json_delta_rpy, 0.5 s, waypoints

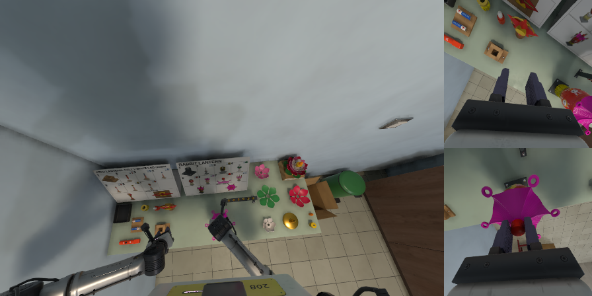R 168 9 218, -1 0 -100, -3 -100 0, 25. L 147 280 239, 38 16 -91, 39 -92 0, 34. Base. Camera 219 -3 1057, 40 -2 -91, -6 -100 0

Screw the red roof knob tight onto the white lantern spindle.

{"right": {"position": {"x": -0.9, "y": 0.3, "z": -0.1}, "rotation": {"roll": -0.2, "pitch": 0.1, "yaw": -28.3}, "grip": 0.43}, "left": {"position": {"x": -0.1, "y": -0.3, "z": -0.2}}, "base": {"forward": 0.0, "left": -0.1, "turn_left": 0.0}}
